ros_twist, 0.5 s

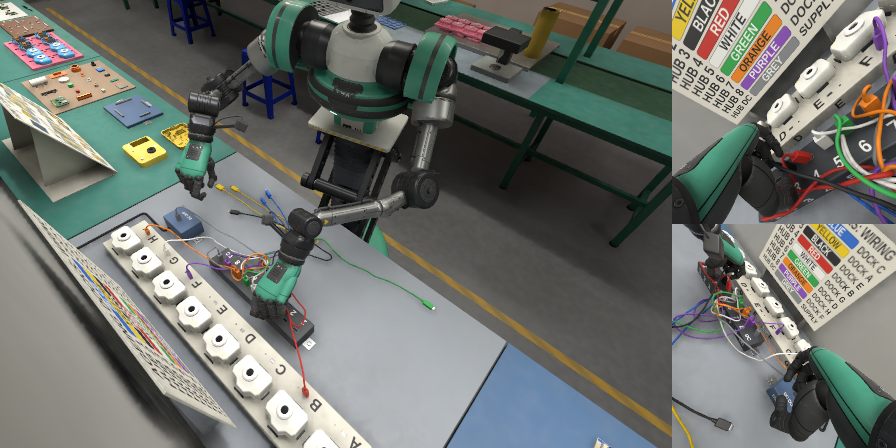R 476 -217 123, -1 1 -100, 98 21 -1, 11, tips 18 28 106, 18 65 108, 7 44 74, -10 40 66, -21 39 60. L 651 96 45, 14 14 -98, -97 23 -10, 12, tips 18 -27 106, 18 -66 107, 6 -43 73, -10 -40 65, -21 -39 59. Base. Camera 970 359 796, -62 -25 -74, -44 90 6

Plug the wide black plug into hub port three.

right_twist: {linear: {x: 0.000, y: 0.000, z: 0.000}, angular: {x: 0.00, y: 0.00, z: 0.00}}
right_gripper: {position: 0.011}
right_thumb: {thumb_x: 0.000, thumb_y: 0.000, thumb_z: 0.000}
right_index: {index_x: 0.000, index_y: 0.000, index_z: 0.000}
right_middle: {middle_x: 0.000, middle_y: 0.000, middle_z: 0.000}
right_ring: {ring_x: 0.000, ring_y: 0.000, ring_z: 0.000}
right_little: {little_x: 0.000, little_y: 0.000, little_z: 0.000}
left_twist: {linear: {x: -0.007, y: -0.015, z: 0.088}, angular: {x: 0.10, y: 0.02, z: 0.02}}
left_gripper: {position: 0.011}
left_thumb: {thumb_x: -0.001, thumb_y: -0.005, thumb_z: 0.000}
left_index: {index_x: 0.001, index_y: 0.002, index_z: 0.001}
left_middle: {middle_x: -0.001, middle_y: 0.001, middle_z: -0.003}
left_ring: {ring_x: 0.000, ring_y: 0.000, ring_z: 0.002}
left_little: {little_x: 0.000, little_y: 0.000, little_z: 0.000}
cmd_vel: {linear: {x: 0.000, y: 0.000}, angular: {z: 0.000}}
